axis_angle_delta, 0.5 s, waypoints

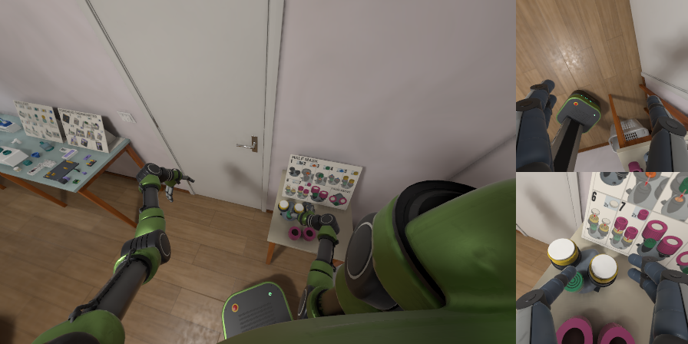R 454 -388 935, 74 -21 -64, -12 -98 19, 74, tips 0 -46 146, 12 45 147, -12 45 147. L 717 221 1031, 5 0 -100, 55 -84 3, 126, tips 0 75 145, 12 -74 147, -12 -74 147. Base. Camera 106 -23 1833, 59 -19 -79, -30 -95 0

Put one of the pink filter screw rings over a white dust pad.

right position: -6.7 4.4 -3.9; rotation: -0.11 0.89 0.44 40.3; gripper: 7.6; thumb: 0.0 -0.1 0.0; index: 0.0 0.2 0.0; middle: 0.0 0.2 0.0
left position: 0.0 0.0 0.0
base: 0.0 0.0 0.0
